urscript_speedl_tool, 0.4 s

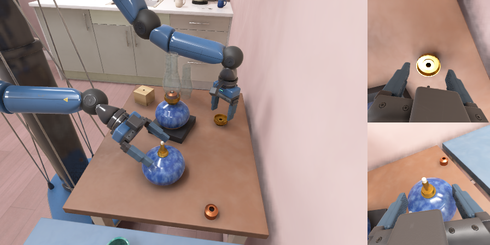R -69 448 421, 80 51 -32, -38 1 -93, 94. L 166 491 672, 0 100 0, 63 0 -78, 76. Base. Camera 552, 1 63 77, 100 -2 0

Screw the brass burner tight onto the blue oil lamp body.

speedl(in_tool([0.000, 0.000, 0.000, 0.00, 0.00, 0.00]), a=5) # right
rq_move(0) # right
speedl(in_tool([-0.001, 0.000, 0.065, 0.00, 0.00, 0.00]), a=5) # left
rq_move(50) # left
set_base([0.000, 0.000, 0.000])
